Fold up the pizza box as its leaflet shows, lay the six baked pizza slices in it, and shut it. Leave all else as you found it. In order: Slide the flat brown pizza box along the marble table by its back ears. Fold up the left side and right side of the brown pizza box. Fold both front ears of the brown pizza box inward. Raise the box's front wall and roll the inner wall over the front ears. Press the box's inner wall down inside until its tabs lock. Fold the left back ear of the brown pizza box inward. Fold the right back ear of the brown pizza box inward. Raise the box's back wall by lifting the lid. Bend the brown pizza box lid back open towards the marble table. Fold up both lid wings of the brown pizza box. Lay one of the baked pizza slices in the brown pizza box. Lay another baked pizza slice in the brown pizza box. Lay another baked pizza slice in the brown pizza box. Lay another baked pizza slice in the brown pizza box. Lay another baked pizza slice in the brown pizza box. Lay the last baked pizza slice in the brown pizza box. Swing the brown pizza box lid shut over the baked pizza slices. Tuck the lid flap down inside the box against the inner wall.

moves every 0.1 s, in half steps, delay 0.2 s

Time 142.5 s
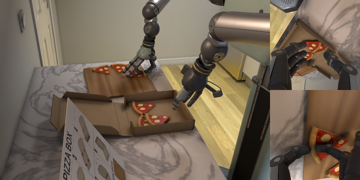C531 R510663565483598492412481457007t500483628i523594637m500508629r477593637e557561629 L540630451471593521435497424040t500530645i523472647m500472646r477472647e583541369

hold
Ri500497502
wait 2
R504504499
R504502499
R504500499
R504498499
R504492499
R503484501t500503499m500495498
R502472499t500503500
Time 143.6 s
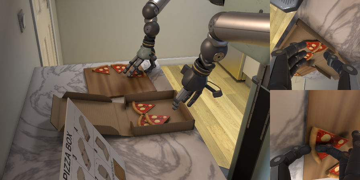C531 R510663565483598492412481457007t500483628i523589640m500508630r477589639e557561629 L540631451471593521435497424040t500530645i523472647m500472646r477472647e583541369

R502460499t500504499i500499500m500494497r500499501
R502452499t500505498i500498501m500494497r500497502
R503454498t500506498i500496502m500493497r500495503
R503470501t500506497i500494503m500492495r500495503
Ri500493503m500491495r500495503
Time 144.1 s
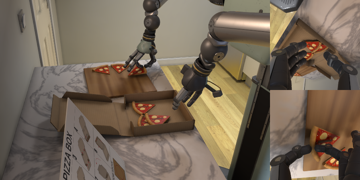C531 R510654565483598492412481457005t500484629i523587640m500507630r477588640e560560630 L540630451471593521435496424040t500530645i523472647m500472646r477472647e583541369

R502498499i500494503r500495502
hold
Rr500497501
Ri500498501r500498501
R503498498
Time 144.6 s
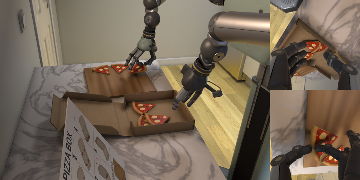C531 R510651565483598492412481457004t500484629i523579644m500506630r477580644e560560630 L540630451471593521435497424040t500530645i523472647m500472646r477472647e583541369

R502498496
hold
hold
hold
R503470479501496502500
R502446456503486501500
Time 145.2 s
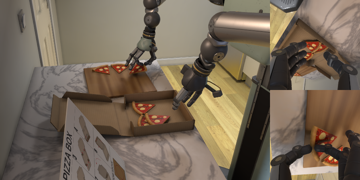C531 R510651565483598492412481457004t500484629i523578645m500506630r477578645e560560630 L540630451471593521435497424040t500530645i523472647m500472646r477472647e583541369

R502454427508454497500
R503476407514422496500e392474435
R503490400514408496500e386472420
R504496401511404495500e397472415
R508500401508402494500e406470406
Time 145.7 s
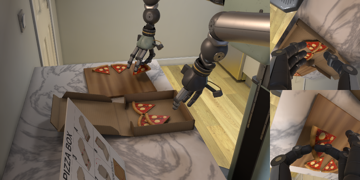C531 R510643547488599492437487424004t500484629i523578645m500506630r477578645e544556622 L540630451471593521435496424040t500530645i523472647m500472646r477472647e583541369

R508500401507402493500e413466399
R505498403504402492500e425472396
R504498401500402493500e439482394
R503500400497402492500
R505500403496402491500
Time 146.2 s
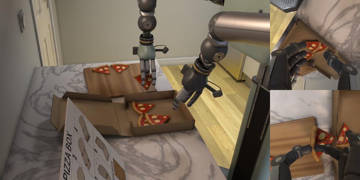C531 R512643520501600494524494403003t500484629i523578645m500506630r477578645e520548596 L540630451471593521435496424040t500530645i523472647m500472646r477472647e583541369

R505500400493400493500
R504510406491406494500e472498396
R503540426491426494500e479512408
R504572449494448494500e483536432
R503580476496472498500e491560461
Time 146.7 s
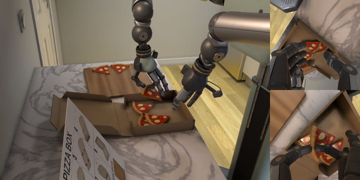C531 R513645493512599496590487458003t500484629i523578645m500506630r477578645e509546568 L540630451471593521435496424040t500530645i523472647m500472646r477472647e583541369

R502568496e494550484
R501538504e496528498
R499508503498500501500
R503500501
R503498501
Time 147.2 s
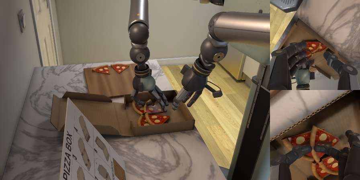C531 R513662489515599496596484475003t500484629i523578645m500505630r477578645e507556557 L540631451471593521435497424040t500530645i523472647m500472646r477472647e583541369

hold
hold
hold
R501498504
hold
R501498502
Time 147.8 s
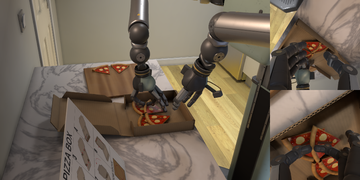C531 R514662489515599496596484475003t500484629i523578645m500505630r477578645e507556558 L540631451471593521435497424040t500530645i523472647m500472646r477472647e583541369

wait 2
R503502501t500503498m500496498
R503504501t500500501m500499500
Rt500499500m500501500
hold
Rt500498499m500502500
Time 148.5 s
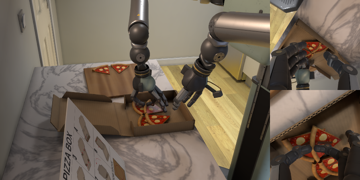C531 R513662489515599496596484475003t500484630i523578645m500505629r477578645e507557558 L540631451471593521435497424040t500530645i523472647m500472646r477472647e583541369

Rm500502500
Rt500495500i500502499m500506500r500502499
R501494502t500493500i500512494m500512501r500512493
R501474502t500495500i500514492r500516491
R499452503t500498500i500514492r500516490
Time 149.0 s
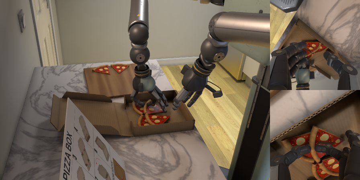C531 R513662489515599496596484475008t500482629i523578645m500508629r477579645e507557558 L540631451471593521435497424040t500530645i523472647m500472646r477472647e583541369

R491434518500504500500t500501500i500513491r500513491
R481432539500508500500t500502500i500510492m500502500r500509493
R463454563500514500500i500507494m500501500
R452484583500516500500e518486570
R446498592500518500500r500501499
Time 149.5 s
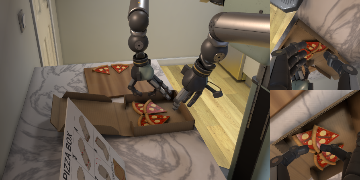C531 R511650493515599495595485473022t500478629i523598633m500518631r477600631e508550565 L540631451471593521435497424040t500530645i523472647m500472646r477472647e583541369

R446502592499518498500
R447502591499518498500
R446502592500518500500
R446502592500518500500
R447502591500520500500e522500540
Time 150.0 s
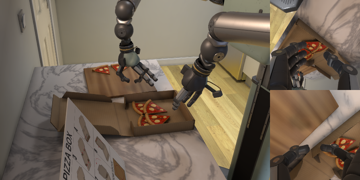C531 R496648517515599492589483458022t500479629i523602630m500519631r477602630e514549585 L540631451471593521435497424040t500530645i523472647m500472646r477472647e583541369

R448502588500518500500e518498531
R445502590500518500500e516502528
R446502589500518500500e512502518
R446502589500518500500
R446500589500518500500
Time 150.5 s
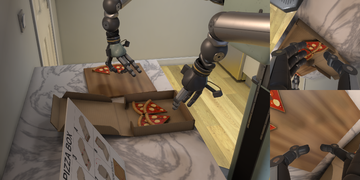C531 R480649542514598489580482443022t500479629i523602630m500519631r477602629e520550597 L540630451471593521435497424040t500530645i523472647m500472646r477472647e583541369

R446500589502518499500
R446502589502520499500
R449502585500518500500
R455500573500514500500
R467498556500512500500
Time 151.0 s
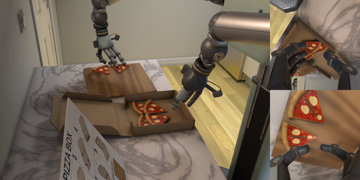C531 R464650566513598486569481430022t500479629i523602630m500519631r477602629e521551598 L540630451471593521435496424040t500530645i523472647m500472646r477472647e583541369

R483496528
R498498508
hold
hold
hold
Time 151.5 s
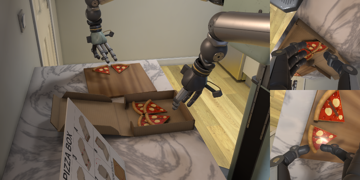C531 R456650579512598484562480424022t500479629i523602630m500519631r477602629e518553594 L540631451471593521435497424040t500530645i523472647m500472646r477472647e583541369

hold
R503498498
R504498495
hold
hold
hold
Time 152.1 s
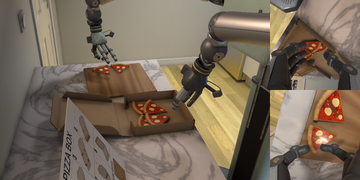C531 R457651578512598485562481424022t500479629i523602630m500519631r477602629e519553594 L540631451471593521435497424040t500530645i523472647m500472646r477472647e583541369

R496528498500502500500
R489558495
R492562496
R499548498501502502500
R503524501
R506506498
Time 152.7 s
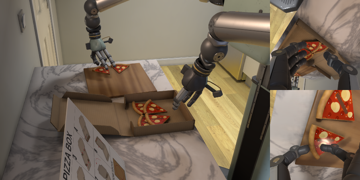C531 R455660578512598485562480424022t500479629i523602629m500519631r477602629e516559589 L540631451471593521435497424040t500530645i523472647m500472646r477472647e583541369

hold
Rt500499502
Rt500500502m500499501
Rt500503502m500496501
hold
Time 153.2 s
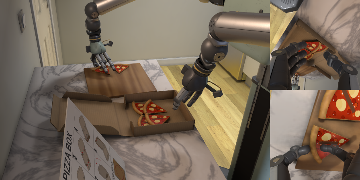C531 R454663578511598485561481423021t500480628i523602629m500519630r477602629e516561589 L540630451471593521435496424040t500530645i523472647m500472646r477472647e583541369

Rt500504501m500495500
Rm500495501
Rt500503501
Rt500498501m500496501
Rm500496501
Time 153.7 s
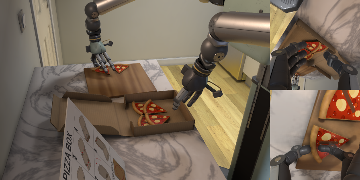C531 R454663578511598485561481423013t500483628i523602629m500514630r477602629e516561589 L540631451471593521435497424040t500530645i523472647m500472646r477472647e583541369

Rm500496501
Rm500496501
Rm500496501
Rm500496501
Rm500496501
Rt500501501m500501501
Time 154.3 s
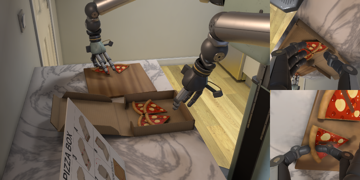C531 R455663578511598485561481423009t500481628i523602629m500508629r477602629e516561589 L540630451471593521435496424040t500530645i523472647m500472646r477472647e583541369

Rt500503500i500499501m500499500r500498501
Rt500504499i500494505m500497499r500495504
Rr500494505
R504504499i500494505r500495504
Ri500494505r500494504
Ri500495504r500494505
Ri500498501r500495504
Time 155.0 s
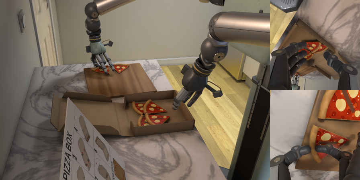C531 R454663578511598485561481423007t500482628i523597634m500507629r477596634e516561589 L540630451471593521435497424040t500530645i523472647m500472646r477472647e583541369

Ri500501499r500496503
Ri500500499r500500499
Ri500497502r500500499
Ri500496503r500499500
hold
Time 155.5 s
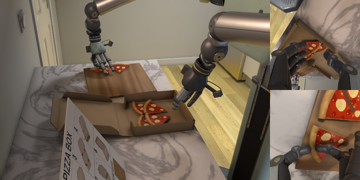C531 R454663578511598485561481423007t500483628i523593637m500507629r477590639e516561589 L540630451471593521435496424040t500530645i523472647m500472646r477472647e583541369

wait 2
R504502499t500503500i500501499r500499501
R504500499
R504498499
R504492499i500499500m500495498
R504484499
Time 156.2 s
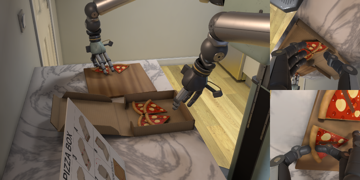C531 R454663578511598485561481423007t500483628i523590639m500508629r477589639e516561589 L540630451471593521435497424040t500530645i523472647m500472646r477472647e583541369

R503470498t500503499m500494497
R503460498t500504499
R504450499i500498501m500494497r500498501e503470501
R506452498t500505498i500496503m500493497r500496502
R503468498t500506497i500495503m500492496r500494503
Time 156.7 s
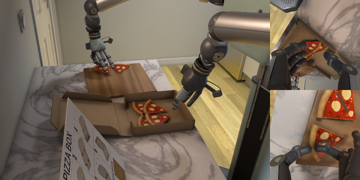C531 R454658578511598485561481423005t500483629i523589639m500506629r477588640e516558591 L540630451471593521435497424040t500530645i523472647m500472646r477472647e583541369

R503488498i500494503m500491495r500494503
Ri500494503r500494503
hold
R507496496t500506497i500496502r500497502
R519488471
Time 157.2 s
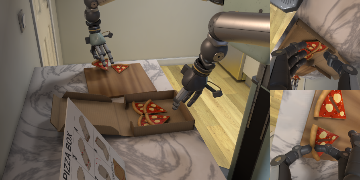C531 R455651578512598485561481423004t500484629i523582643m500506630r477581643e517553592 L540630451471593521435497424040t500530645i523472647m500472646r477472647e583541369

R533478444
R544470422
R551470411500498500500
R553472407500494500500
R553476407500488500500e498484494
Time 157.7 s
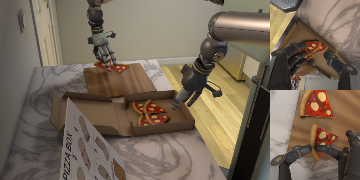C531 R460648567511598485561481423004t500484629i523578645m500506630r477579645e520551597 L540630451471593521435497424040t500530645i523472647m500472646r477472647e583541369

R556482404501478502500
R560490407501468502500
R560496407499462503500
R561498408501460504500
R563498407501458504500
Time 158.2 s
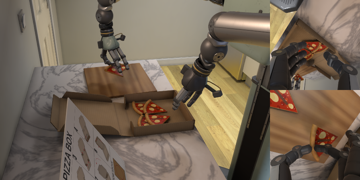C531 R475643542512599488573483434004t500484629i523578645m500506630r477578645e520548596 L540631451471593521435497424040t500530645i523472647m500472646r477472647e583541369

R561498408501458502500e471488442
R561500408501458502500e470486433
R560500407501456502500
R560500407500458500500
R561498408500458500500
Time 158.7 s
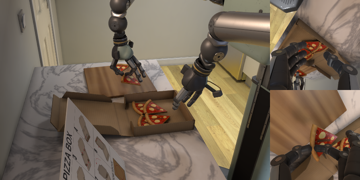C531 R492643517512599494593486467003t500484629i523578645m500505630r477578645e514545583 L540630451471593521435496424040t500530645i523472647m500472646r477472647e583541369

R560498409500458500500
R560500409502458499500e483494399
R560500407502458499500e488494392
R560498409499458498500e498492393
R560500409499458498500
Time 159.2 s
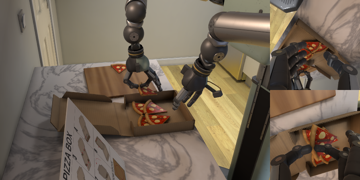C531 R508643492513599501599487506003t500484629i523578645m500505630r477578645e508544559 L540630451471593521435496424040t500530645i523472647m500472646r477472647e583541369

R558506413501460497500
R547534430501468497500
R530566456499480498500
R515576480499490498500
R505562497
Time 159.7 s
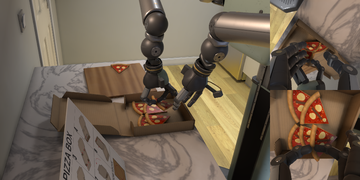C531 R524647468514599507590484542003t500484629i523578645m500505630r477578645e509545531 L540630451471593521435497424040t500530645i523472647m500472646r477472647e583541369

R501536504
hold
Rt500506496m500493497r500499500
hold
R501498502
